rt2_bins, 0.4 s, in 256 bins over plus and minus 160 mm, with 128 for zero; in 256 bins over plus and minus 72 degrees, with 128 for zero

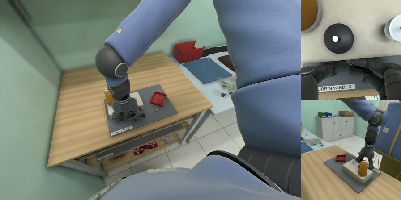R 456 24 13, 8 1 -100, -2 -100 -1, 3, tips 0 -15 159, 15 11 160, -15 10 160. Camera 130 -20 546, 61 -14 -78, -23 -97 0

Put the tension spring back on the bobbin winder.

0 128 128 131 128 128 128 255 128 128 128 128 128 128 128 128 128
